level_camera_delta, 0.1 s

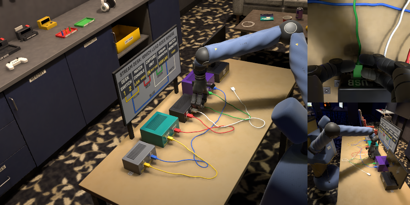R 119 1187 1627, -4 100 -9, -53 -10 -84, 8, tips 0 -18 159, 15 9 160, -15 16 159. Base. Camera 2022, -7 57 82, 99 13 0

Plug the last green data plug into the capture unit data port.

R500500500500500500492t500516491i500487492m500487494 B500500500
